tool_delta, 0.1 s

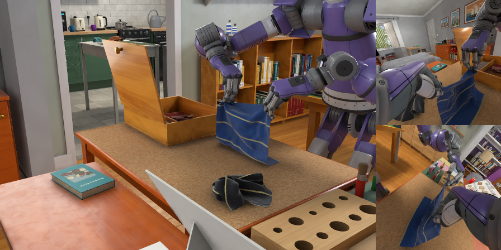R 137 282 1186, 0 100 0, 57 0 -82, 0, tips 14 38 124, 21 48 125, 3 48 125, -13 47 122. L 235 281 1042, -33 86 40, 94 24 25, 0, tips 15 -42 125, 23 -50 126, 7 -49 126, -13 -47 121. Base. Camera 1239, 0 30 95, 100 1 0

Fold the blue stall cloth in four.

R483500511500500500501t505528487i497483492m502493495r500501500 L489487510501495501500t503471486i495518492m498510495r500500500 B500500500
